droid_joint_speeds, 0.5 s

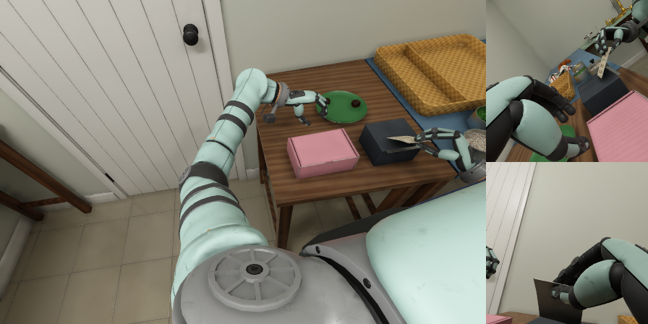R joints -30 53 -22 118 34 50 5, 307 -272 129, 75 60 -28, 53 -30 79, 0, tips 13 34 104, 17 43 105, 3 45 105. L joints 55 16 -39 67 124 -81 -36, 471 -71 139, -21 -40 -89, 7 90 -42, 30, tips 13 -18 104, 18 -61 105, 3 -60 105. Torso joints 289. Base. Camera 50 226 614, 59 -11 -80, -30 -95 -9

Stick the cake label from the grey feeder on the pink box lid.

[0.28, -0.55, -0.09, 0.12, 0.25, -0.69, -0.40, 1.00, 0.000, 0.003, -0.002, 0.001, -0.002, -0.002, 0.000, 0.000, 0.000, 0.00, 0.00, 0.00, 0.00, 0.00, 0.00, 0.00, 0.63, 0.000, 0.000, 0.000, 0.000, 0.000, 0.000, 0.000, 0.000, 0.000, 0.000, 0.000, 0.000, 0.000]
